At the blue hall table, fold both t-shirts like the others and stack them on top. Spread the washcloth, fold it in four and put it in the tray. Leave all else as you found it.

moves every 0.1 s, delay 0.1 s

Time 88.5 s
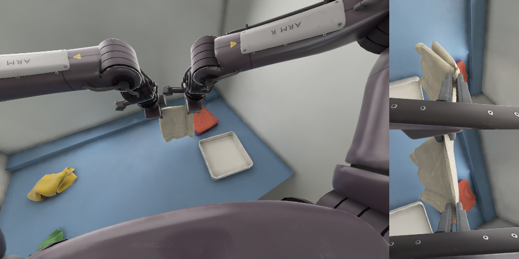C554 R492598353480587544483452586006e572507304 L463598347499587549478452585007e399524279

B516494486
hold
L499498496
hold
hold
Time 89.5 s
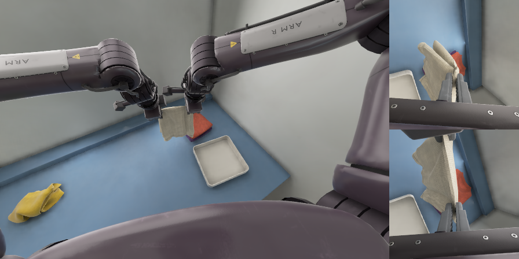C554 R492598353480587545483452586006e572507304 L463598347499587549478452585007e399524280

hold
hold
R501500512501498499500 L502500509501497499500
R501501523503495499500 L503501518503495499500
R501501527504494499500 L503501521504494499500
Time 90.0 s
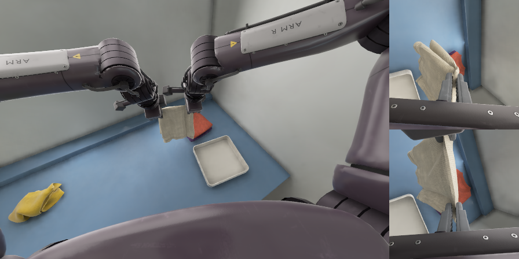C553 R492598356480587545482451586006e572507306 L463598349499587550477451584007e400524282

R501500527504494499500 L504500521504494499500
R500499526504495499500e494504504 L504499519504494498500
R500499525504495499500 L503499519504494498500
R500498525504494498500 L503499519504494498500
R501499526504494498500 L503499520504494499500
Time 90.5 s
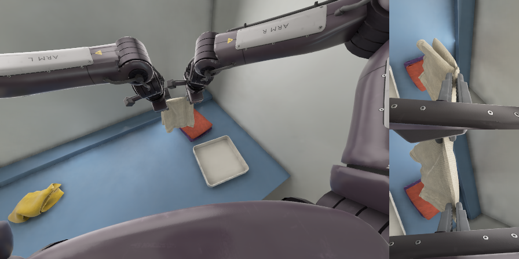C554 R492598370477584548472447580006e570510307 L465598360495583555466447578007e406526286

R500500526504494499500 L503500521504495499500
R500500526503494499500e497515509 L503500520503495498500e514502508
R501500526503495499500e496515509 L503499520504494498500
R500499525504495499500e493512508 L503499520504494499500
R500499525504494498500 L503499519504494499500
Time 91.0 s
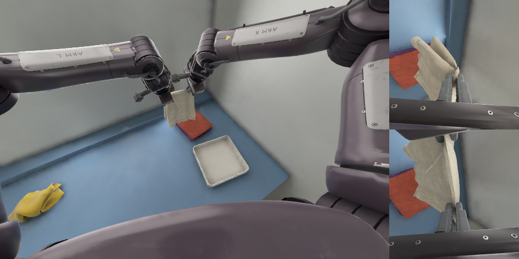C554 R492599385474582550462443573006e569515310 L466599372491580559457443570007e413527290

R500499525504494498500 L503499519504494498500
R499499526504495499500e493516508 L502500519504494498500
R500500526504495499500e492518509 L502500519504494499500
R500500525504494499500e488513507 L503500520503494499500
R500499525504494499500e485511506 L503499520503494498500
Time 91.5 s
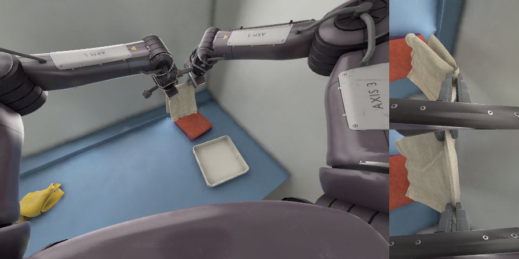C554 R491599400471580553453440565006e565521314 L468599384486576563448440561007e421530294

R500498525504495498500e485516507 L502499519504494498500
R500499523504495498500e486520508 L501499517504495499500
R500499514 L501499510503497499500
R500499503501499500500
hold
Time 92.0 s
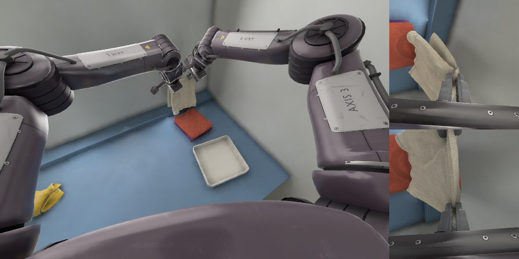C554 R491599413467577554446438556006e560527316 L469599394481573566441438552007e429532297

R500498497
hold
hold
hold
hold
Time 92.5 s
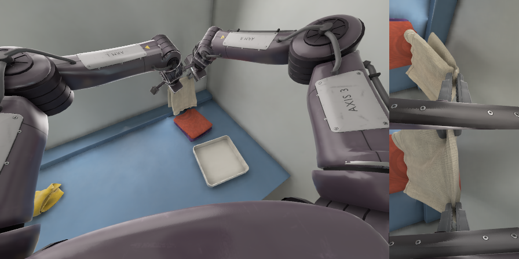C554 R491599413467577555446437556006e560527316 L469599394482573566441438552007e429532297

hold
hold
L499498498
L498498498
R500499498
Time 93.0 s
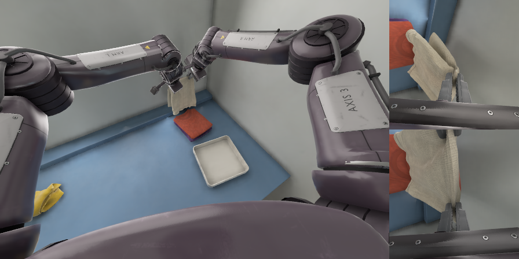C554 R491599413467577555446437556006e560527316 L469599394482573566441438552007e429532297

hold
L500499498
hold
hold
hold
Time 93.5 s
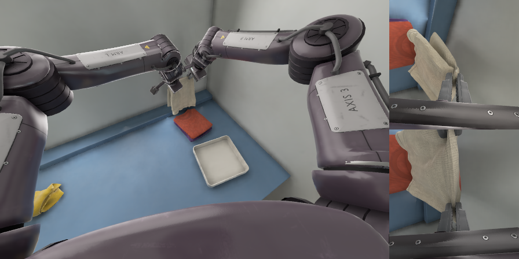C554 R491599413467577555446437556006e560527316 L469599394482573566441438552007e429532297

hold
hold
hold
hold
hold
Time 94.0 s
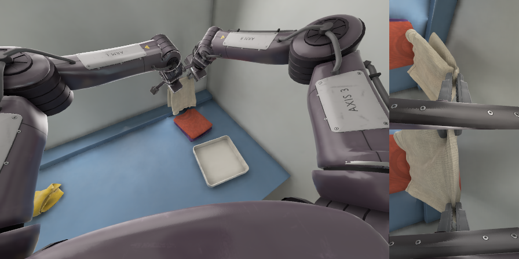C554 R491599413467577555446437556006e560527316 L469599394482573566441438552007e429532297

hold
R494500507 L493500507
R489501516501501500500 L488501516
R487504518 L486504518501500501500
R489506515 L488506515
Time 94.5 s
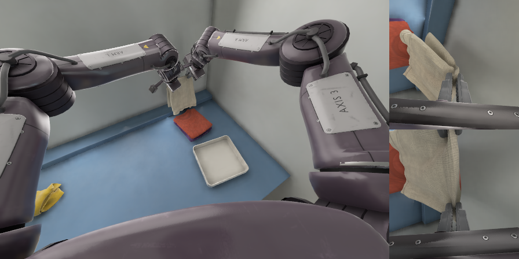C554 R488599417467577555446437556006e554530317 L466599398481573566441438552007e429533298

R492506510501500501500 L492506510
R495506506502501501500 L495506506501501500500
R499509502 L498508503
R501512499 L498512500
R501514497 L500515498
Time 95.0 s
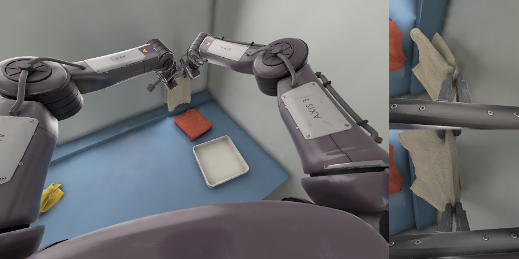C554 R485604423467576556448436556006e546537318 L462604403482572567442437552007e431537298

R502515496 L501515496
R505513493 L504513493
R507510489 L506509490e504503501
R510507486e516505502 L509507486
R511506484e519504501 L511506484
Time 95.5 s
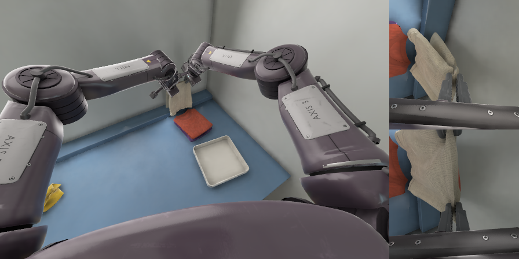C554 R486612420467576556447436556006e550539318 L464612401482572567442437552007e431540298

R512508485e516502500 L510508484
R510508486 L509508486
R509508487499500500500 L508508487499500500500
R509508487 L508508487
R509508487 L509509486
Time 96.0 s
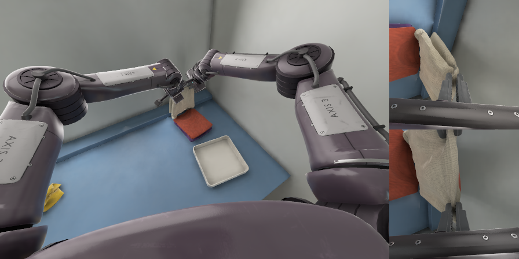C554 R492616414467576556448436556006e561538319 L469616395481572567442437552007e430541299

R509508487500500499500 L509509487500500499500
R509509487 L509508487
R508510487499500499500 L508508487
R508510488 L507510488
R508510488 L507511488499500500500
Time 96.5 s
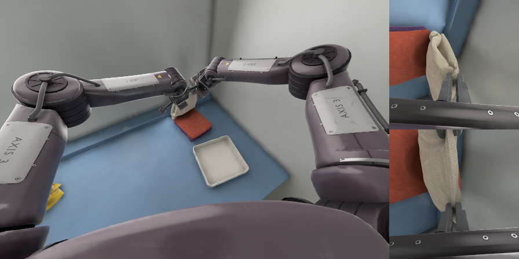C554 R497621407468577555447437557006e568539318 L474621388482573566442438553007e431543299

R508511488 L507511488
R507511489 L507510488
R506511489 L507511489
R506511490 L506511490
R504507493 L503506493
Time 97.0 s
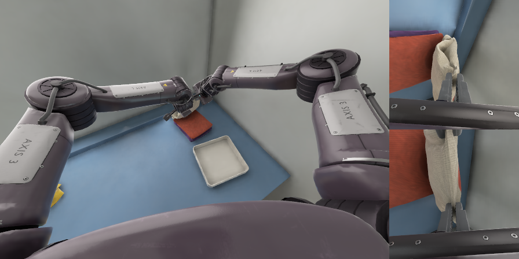C554 R501628402468577555447437557006e573541317 L478628383482573566442438553007e432547300

hold
hold
hold
hold
hold
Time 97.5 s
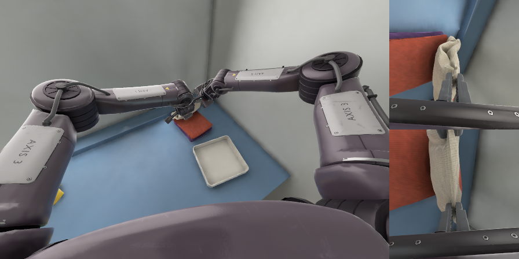C554 R502630401468577555447437557006e575541317 L479630382482573566442438553007e433548300

R499498499 L499500499
hold
R499499499
hold
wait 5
R503504495 L502503494e505500501
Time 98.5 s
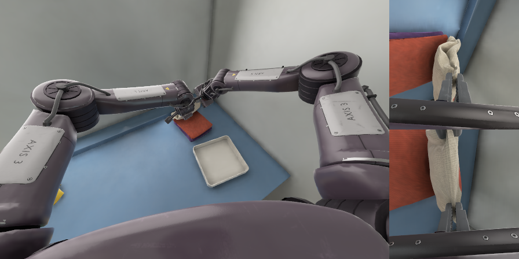C554 R502630401468577555447437557006e574541317 L479630382482573566442438553007e433548300

R506509491 L505508490
R507511489 L507511489500500499500
R507511488500500499500 L507511489
R507511489e506510499 L506511488
R507511489499500499500e508513498 L506510488
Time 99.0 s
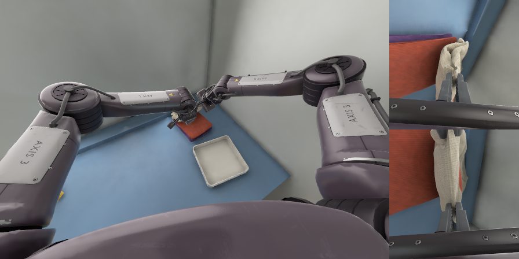C554 R505635396469577555447438557006e577543316 L483635377483574565442439553007e434550300

R507511489e507512498 L506510489500500499500
R507511489 L507511489
R507510489 L506511488
R507510488 L506510488
R507510488 L507510488
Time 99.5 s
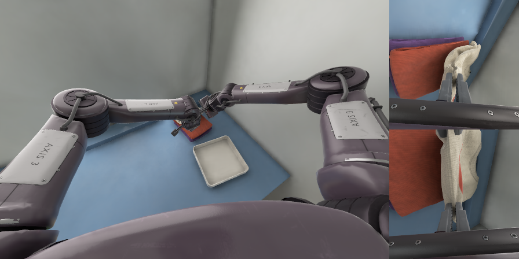C554 R509642391469578554446438558006e583548314 L487642372483574565441439554007e436554300

R508510489 L507510488
R507510489500500499500 L507510488
R507510488 L507510488499500499500
R507510488 L507509488
R508510488499500500500 L507509488
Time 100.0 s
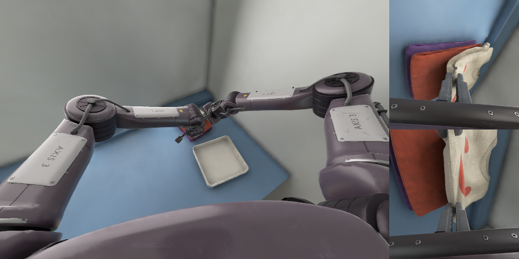C554 R514648385470578554446439558006e587550313 L491648366484575565441440554007e439558300

R508509488 L508509488
R508509489e509510495 L508509488
R508509489e510512494 L508509488
R508508488e508508495 L507508489
R505504493e503504498 L504504492
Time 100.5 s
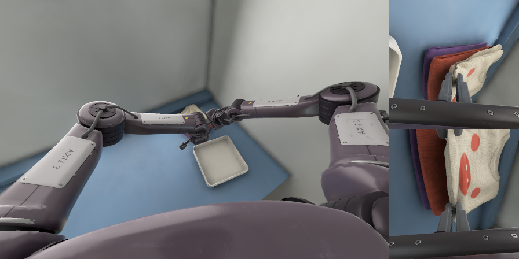C554 R518653380470579553446439559006e592554310 L496653361484575565441440554007e442562300

R501501497e498501501
hold
hold
hold
hold
hold
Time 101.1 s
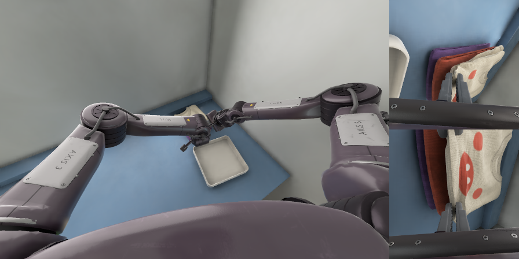C554 R519655379470579553446440559006e593554309 L496654359484575565441440554007e443564300

R499498499501500500519 L499499499500500500517
hold
L499499498
hold
hold
hold
